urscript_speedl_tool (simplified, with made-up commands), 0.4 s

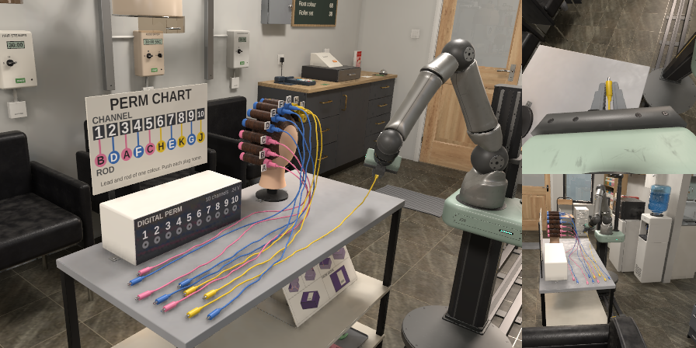R 425 514 1567, 8 70 71, 95 16 -26, 11. Base. Camera 1429, 1 32 95, 100 -4 0

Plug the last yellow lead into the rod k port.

speedl(in_tool([0.063, -0.118, -0.094, 0.63, -0.15, -0.28]), a=5)
rq_move(255)
set_base([0.000, 0.000, 0.000])
